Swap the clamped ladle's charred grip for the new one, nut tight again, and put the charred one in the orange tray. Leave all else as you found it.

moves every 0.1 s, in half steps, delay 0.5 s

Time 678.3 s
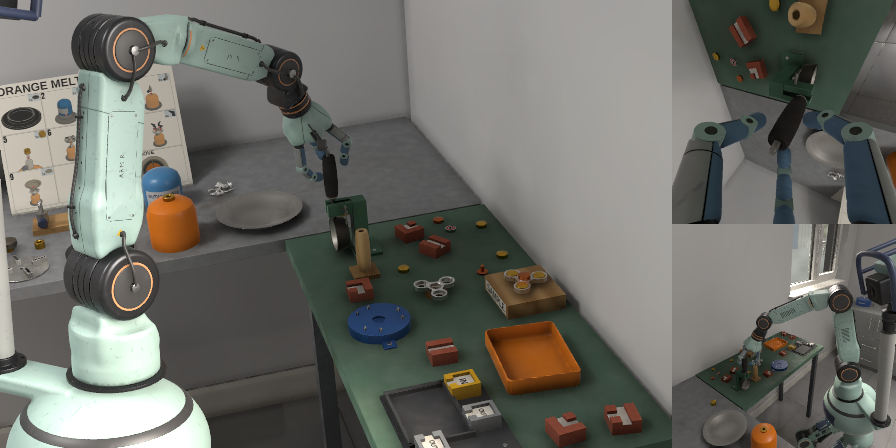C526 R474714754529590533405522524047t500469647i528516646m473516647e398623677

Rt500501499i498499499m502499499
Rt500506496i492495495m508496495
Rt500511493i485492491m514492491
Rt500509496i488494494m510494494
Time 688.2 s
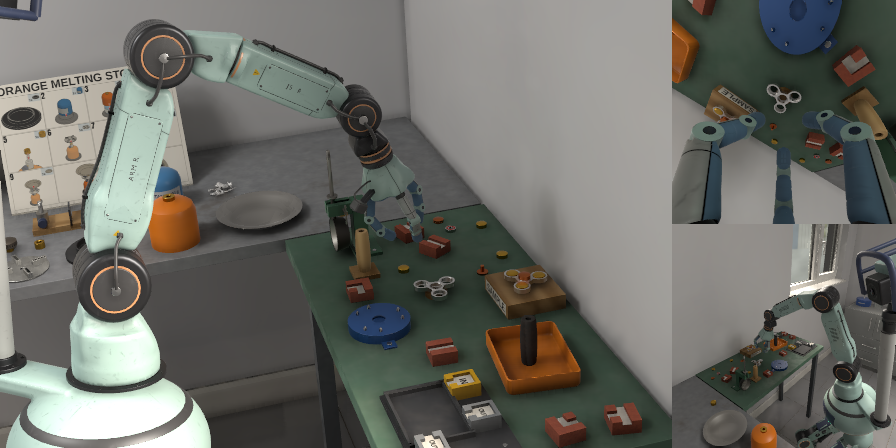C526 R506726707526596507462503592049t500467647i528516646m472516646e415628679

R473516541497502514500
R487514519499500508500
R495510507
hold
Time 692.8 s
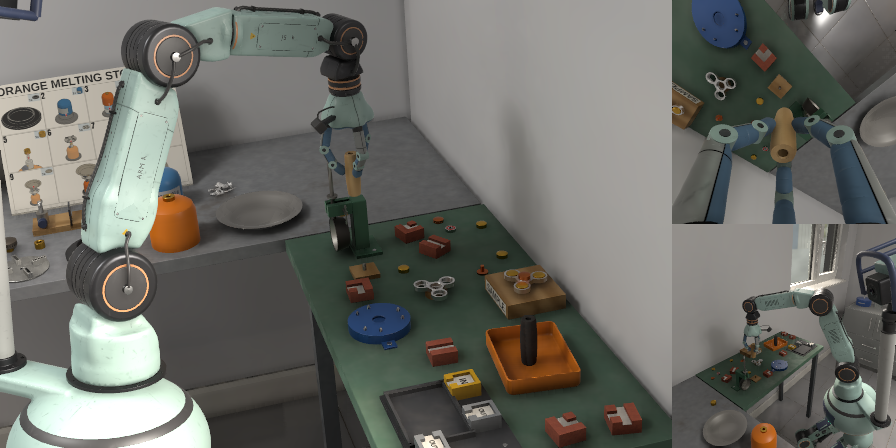C526 R485701735500600500454500589021t500481646i516509647m485509646e414630685

R469486559502496501500
R475502548
R482508532
R493512514t500516492i480487487m518489490
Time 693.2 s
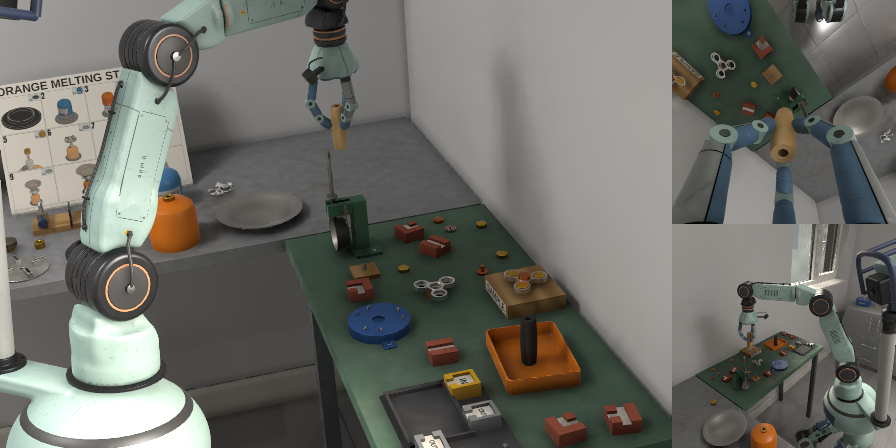C526 R481684742501600500444500583021t500481646i516509647m485509646e414630687

R499510504t500515493i481487489m517490491
R500506500
Ri481487488
hold
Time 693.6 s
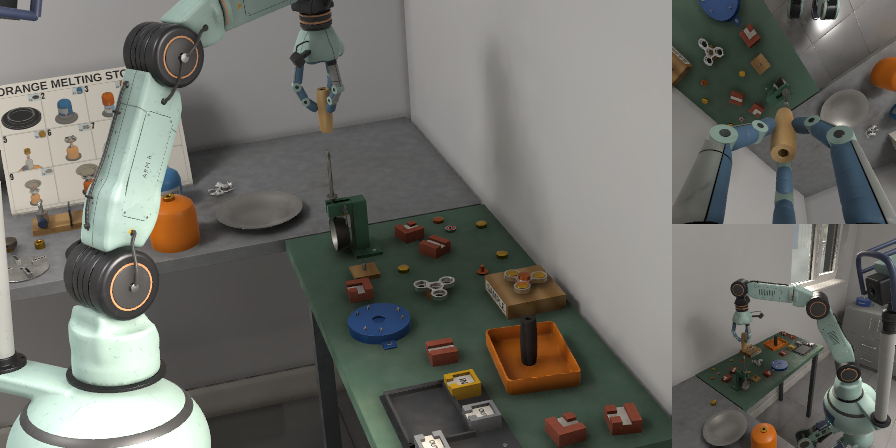C526 R475681753500600500442500581021t500481646i516509647m485509646e415632692

hold
R502506501
R503514499
R503526499
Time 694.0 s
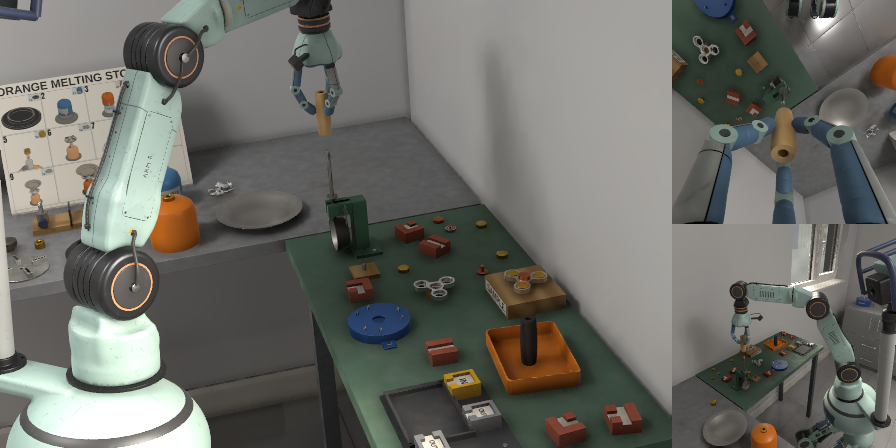C526 R474683754500600500442500581021t500481646i516509647m484509646e414633692

R501534498
R501532498
R501528498
R501526498
R500526500
R502534501
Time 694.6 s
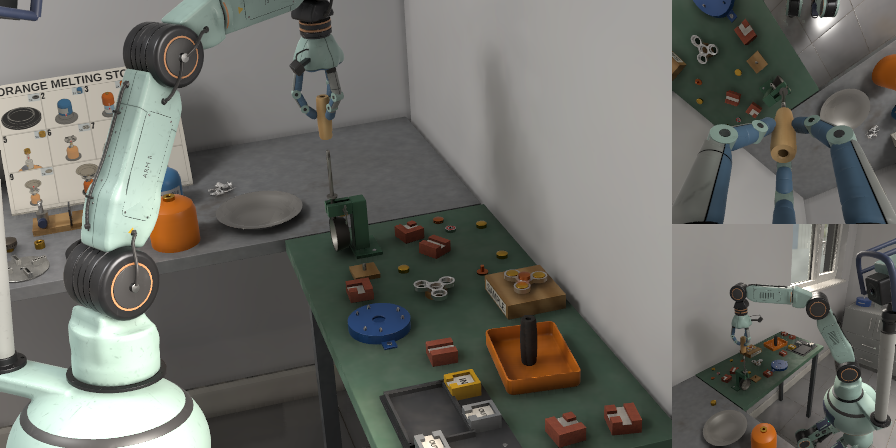C526 R475687754500600500442500581021t500481646i516509647m484509646e414632692

R500544500
R500552500
R500558500
R500558500
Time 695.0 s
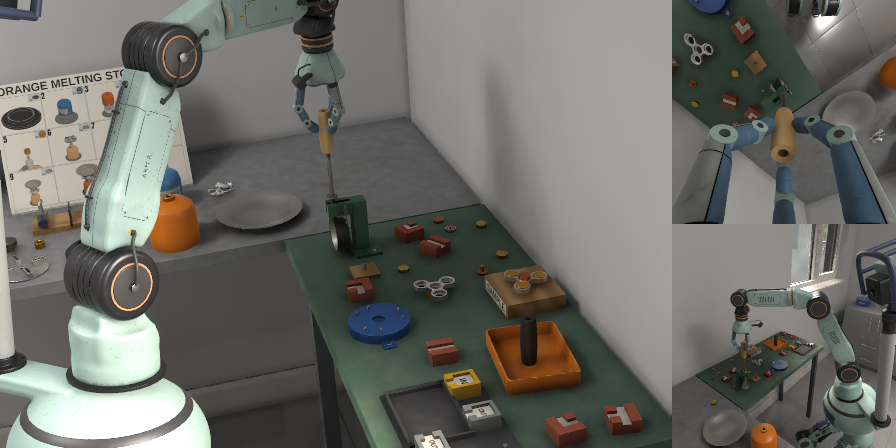C526 R475693754500600500442500581021t500481646i516509647m484509646e414632692

R500554500
R500544500t500516492i479487487m518488489
R500534500
R500520500
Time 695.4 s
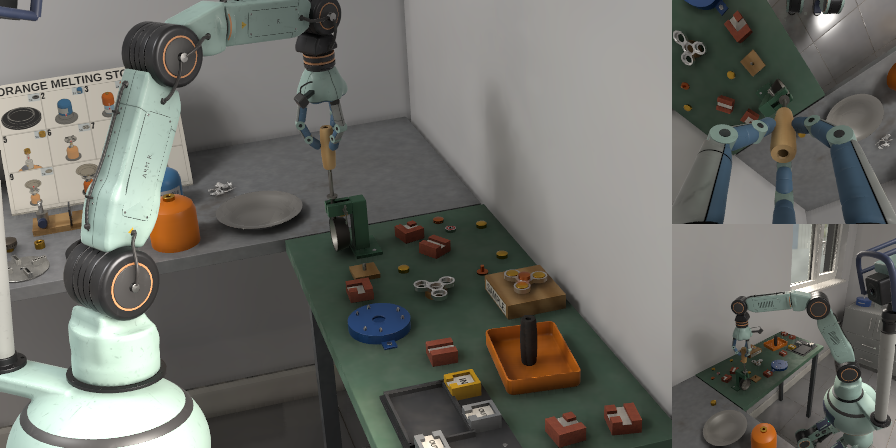C526 R475703754500600500442500581021t500481646i516509647m484509646e414632692

R500510500i479486487
Rt500518491i477485485m521487487
Rt500520489i475483482m523486485
Rt500521489i474483482m524485484
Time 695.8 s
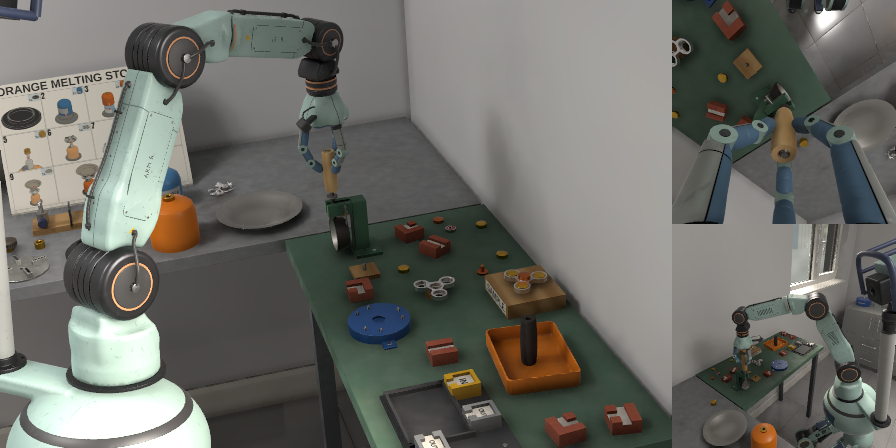C526 R475714754500600500442500581021t500481646i516509647m484509646e415633693

hold
Rt500516492i480487487m519489489
Rt500505498i493495497m507496497
Rt500499500i501500500m499500500
Rt500497500i503501500m497501500
Rt500495500i504502500m496502500
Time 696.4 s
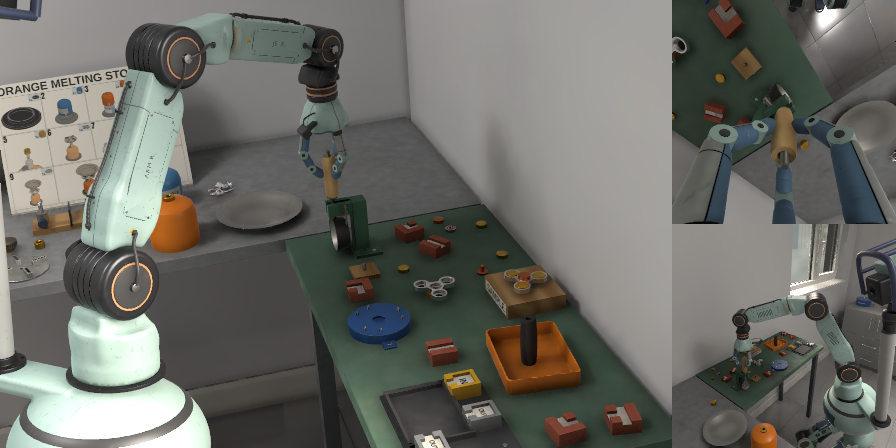C526 R475716754500600501442500581021t500481646i516510646m484509646e415634694

Rt500487500i511506500m489507500
Rt500489500m490506500
Rt500493500i507504500m493504500
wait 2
R500498500
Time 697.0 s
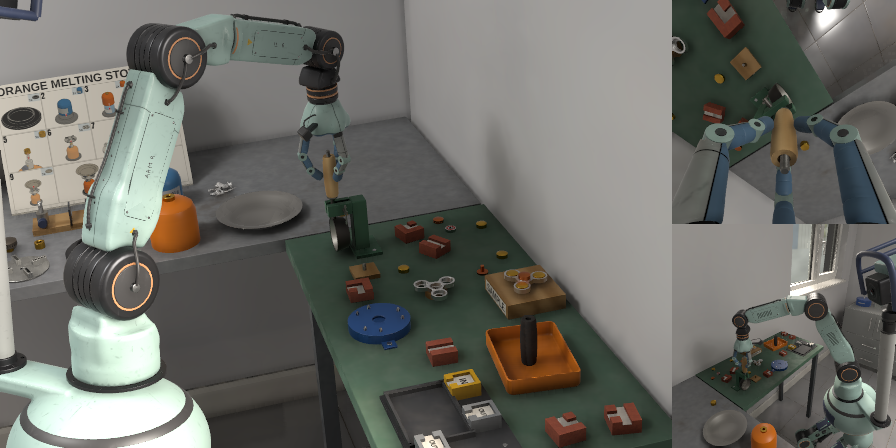C526 R475717754500600500442500581029t500477646i519511647m481511646e415634694

R500488500
R500474500
R500452500
R500434500
R501426503498496499500
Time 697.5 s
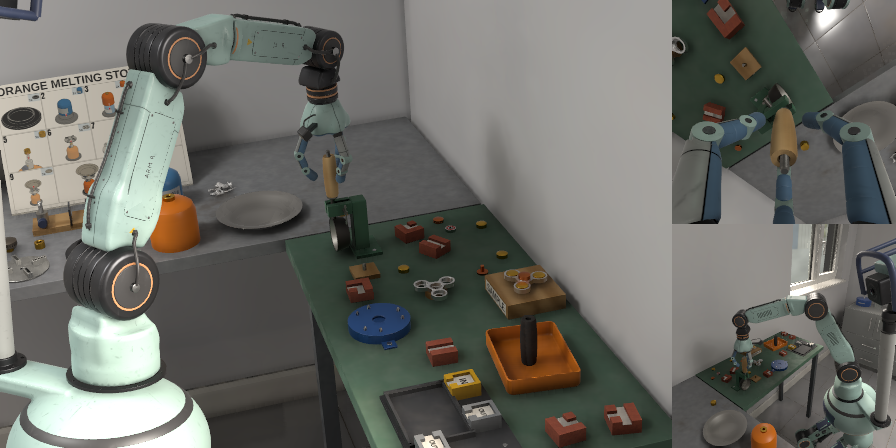C526 R475717754500600500442500581048t500468646i528516647m472516646e415634694

R501430509498490499500
R501456528500474500500
R503482546499454502500
R505502559499442502500
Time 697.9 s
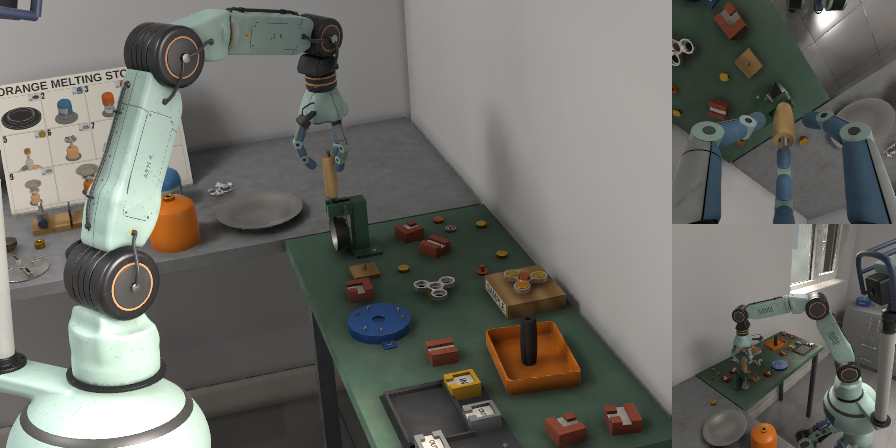C526 R475709754500600501442500581048t500468646i528516647m472516646e415633693

R505508563500436500500
R505510565500434500500
R503510565500436500500
R503514563502438501500
